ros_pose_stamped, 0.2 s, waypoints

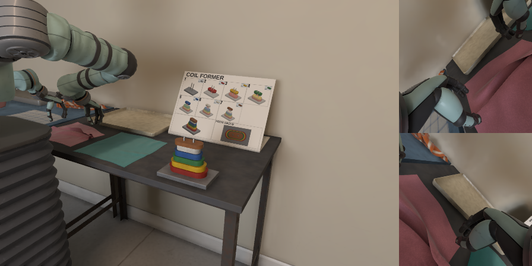R 464 46 56, 0 0 -100, 100 -3 0, 9, tips 13 30 104, 18 50 105, 3 52 105. L 428 231 59, 0 0 -100, -100 3 0, 48, tips 12 -9 105, 18 -69 105, 4 -69 105. Base. Camera -290 -825 407, 85 41 -34, 45 -89 3
right_pose: {position: {x: 0.4642, y: 0.0457, z: 0.0561}, orientation: {x: 0.717, y: 0.697, z: 0.001, w: 0.003}}
right_gripper: {position: 0.0087}
right_thumb: {thumb_x: 0.0129, thumb_y: 0.0298, thumb_z: 0.1041}
right_index: {index_x: 0.0179, index_y: 0.0501, index_z: 0.1050}
right_middle: {middle_x: 0.0034, middle_y: 0.0519, middle_z: 0.1053}
left_pose: {position: {x: 0.4280, y: 0.2308, z: 0.0590}, orientation: {x: -0.698, y: 0.716, z: -0.002, w: 0.002}}
left_gripper: {position: 0.0476}
left_thumb: {thumb_x: 0.0125, thumb_y: -0.0091, thumb_z: 0.1047}
left_index: {index_x: 0.0180, index_y: -0.0692, index_z: 0.1054}
left_middle: {middle_x: 0.0037, middle_y: -0.0693, middle_z: 0.1054}
base: {forward: 0.0000, left: 0.0000, turn_left: 0.000}

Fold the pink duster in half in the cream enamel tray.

right_pose: {position: {x: 0.4708, y: 0.0475, z: 0.0336}, orientation: {x: 0.718, y: 0.696, z: -0.002, w: -0.001}}
right_gripper: {position: 0.0032}
right_thumb: {thumb_x: 0.0133, thumb_y: 0.0359, thumb_z: 0.1022}
right_index: {index_x: 0.0174, index_y: 0.0459, index_z: 0.1036}
right_middle: {middle_x: 0.0034, middle_y: 0.0489, middle_z: 0.1043}
left_pose: {position: {x: 0.4280, y: 0.2308, z: 0.0588}, orientation: {x: -0.698, y: 0.716, z: -0.002, w: 0.002}}
left_gripper: {position: 0.0481}
left_thumb: {thumb_x: 0.0127, thumb_y: -0.0086, thumb_z: 0.1048}
left_index: {index_x: 0.0179, index_y: -0.0695, index_z: 0.1054}
left_middle: {middle_x: 0.0037, middle_y: -0.0694, middle_z: 0.1054}
base: {forward: 0.0000, left: 0.0001, turn_left: 0.000}
